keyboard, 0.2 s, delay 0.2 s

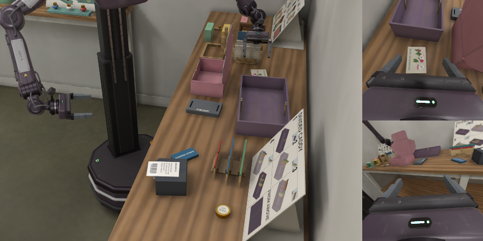R -383 1008 1454, 97 12 21, 20 11 -97, 110. L 385 1018 1925, -7 64 -76, -100 0 10, 110. Base. Camera 1984, 0 60 80, 100 0 0

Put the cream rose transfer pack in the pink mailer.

L> d2 f2 s5
